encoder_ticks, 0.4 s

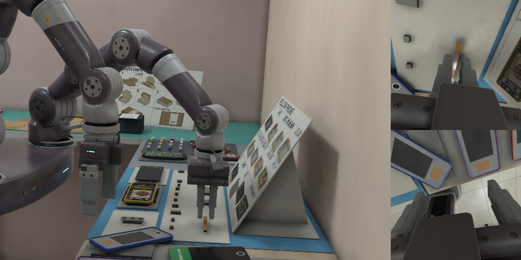R joints 7 9 5 127 0 40 -7, 354 -225 122, 0 0 -100, 0 -100 0, 94. L joints -20 50 1 79 0 50 119, 528 17 34, 0 0 -100, 99 16 0, 16. Torso joints 661. Base. Camera 694 -1142 455, -17 97 -19, 98 18 5
2128,2149,2101,3491,2048,2499,1968,94,1819,2618,2057,2946,2050,2617,3406,16,661,0,0,2048

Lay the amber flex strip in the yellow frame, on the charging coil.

2128,2149,2101,3491,2048,2499,1968,94,1820,2632,2065,2942,2049,2600,3406,14,661,0,0,2048
